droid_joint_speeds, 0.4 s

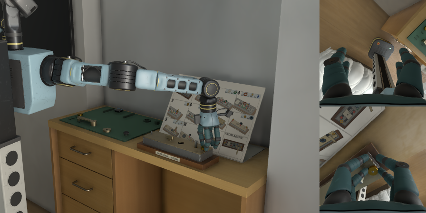R joints 70 104 -86 61 -79 76 -84, 243 -747 73, 4 -5 -100, -76 -65 0, 14, tips 19 -16 131, 19 14 131, -19 19 132, -19 -18 132. L joints 132 86 -99 134 -64 111 -15, 299 300 257, 0 0 -100, 39 -92 0, 112, tips 19 66 131, 19 -66 131, -19 -66 131, -19 66 131. Torso joints 653. Base. Camera -1067 -1218 613, 85 44 -27, 46 -89 0

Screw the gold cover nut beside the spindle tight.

[-0.02, -0.02, 0.02, -0.02, 0.00, 0.01, 0.23, 0.86, 0.000, 0.000, 0.000, 0.000, 0.000, 0.000, 0.000, -0.005, -0.001, 0.000, 0.006, -0.001, 0.00, 0.00, 0.00, 0.00, 0.00, 0.00, 0.00, 0.00, 0.000, 0.000, 0.000, 0.000, 0.000, 0.000, 0.000, 0.000, 0.000, 0.000, 0.000, 0.000, 0.000, 0.000, 0.000, 0.000]
